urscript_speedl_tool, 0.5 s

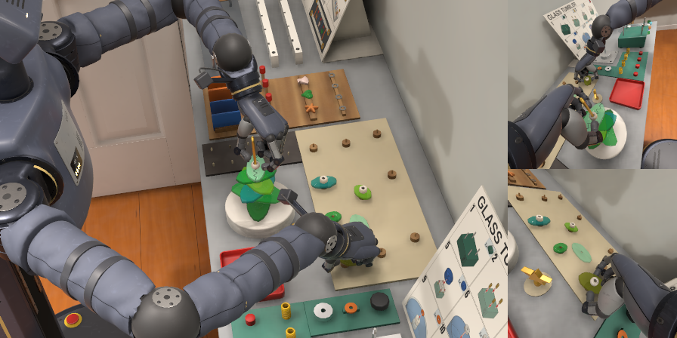R 81 1171 954, -10 98 15, 83 0 56, 19, tips 17 23 106, 17 70 108, 6 45 63, -10 43 56, -22 41 51. L -79 1058 1101, -22 94 -26, -78 0 62, 16, tips 17 -26 107, 18 -68 108, 7 -44 74, -9 -41 66, -21 -39 60. Camera 2012, -5 69 72, 100 8 0

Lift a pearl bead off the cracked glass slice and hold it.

speedl(in_tool([0.000, 0.000, 0.001, 0.00, 0.00, 0.00]), a=5) # right
rq_move(246) # right
set_thumb([0.000, 0.000, 0.000]) # right
set_index([0.000, 0.000, 0.000]) # right
set_middle([0.000, 0.000, 0.000]) # right
set_ring([0.000, 0.000, 0.000]) # right
set_little([0.000, 0.000, 0.000]) # right
speedl(in_tool([-0.004, 0.000, 0.010, 0.00, 0.00, 0.00]), a=5) # left
rq_move(214) # left
set_thumb([0.000, 0.000, 0.000]) # left
set_index([0.000, 0.000, 0.000]) # left
set_middle([0.000, 0.000, 0.000]) # left
set_ring([0.000, 0.000, 0.000]) # left
set_little([0.000, 0.000, 0.000]) # left
